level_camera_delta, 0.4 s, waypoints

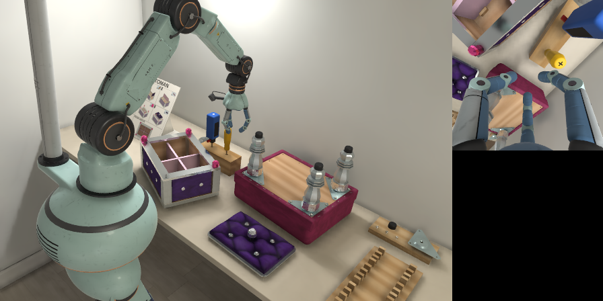R 71 673 1307, -1 100 -1, 63 1 78, 42, tips 0 -29 147, 25 15 147, -25 15 147. Base. Camera 903, 3 51 86, 100 -6 0

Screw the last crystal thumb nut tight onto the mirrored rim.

R613545552500454499501t500500500i500500500m500500500 B500500500
